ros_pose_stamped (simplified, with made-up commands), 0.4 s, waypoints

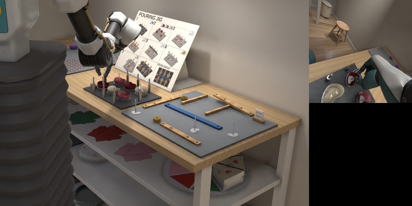R 529 -155 880, 4 7 -100, 19 98 8, 4, tips 15 33 125, 15 61 126, 7 44 74, -10 40 66, -22 39 59. Base. Camera -1126 -577 1447, 92 11 -38, 13 -99 1
pose: {position: {x: 0.5287, y: -0.1549, z: 0.8801}, orientation: {x: 0.098, y: 0.994, z: 0.037, w: 0.015}}
gripper: {position: 0.0042}
thumb: {thumb_x: 0.0153, thumb_y: 0.0331, thumb_z: 0.1247}
index: {index_x: 0.0154, index_y: 0.0610, index_z: 0.1258}
middle: {middle_x: 0.0067, middle_y: 0.0436, middle_z: 0.0737}
ring: {ring_x: -0.0095, ring_y: 0.0399, ring_z: 0.0661}
little: {little_x: -0.0218, little_y: 0.0391, little_z: 0.0592}
base: {forward: 0.0000, left: 0.0000, turn_left: 0.000}

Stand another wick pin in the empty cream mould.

pose: {position: {x: 0.4136, y: -0.2469, z: 0.9104}, orientation: {x: 0.032, y: 0.999, z: 0.021, w: 0.006}}
gripper: {position: 0.0051}
thumb: {thumb_x: 0.0153, thumb_y: 0.0330, thumb_z: 0.1242}
index: {index_x: 0.0153, index_y: 0.0609, index_z: 0.1258}
middle: {middle_x: 0.0067, middle_y: 0.0436, middle_z: 0.0739}
ring: {ring_x: -0.0095, ring_y: 0.0403, ring_z: 0.0657}
little: {little_x: -0.0207, little_y: 0.0388, little_z: 0.0597}
base: {forward: 0.0001, left: -0.0001, turn_left: 0.000}
